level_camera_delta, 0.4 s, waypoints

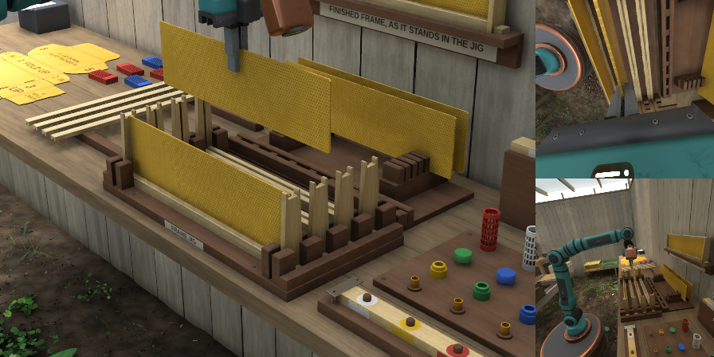R -59 450 1388, 0 100 1, 76 0 65, 3. Base. Camera 1550, -1 43 90, 100 2 0

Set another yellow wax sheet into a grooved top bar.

R480510483499500500499 B501500500
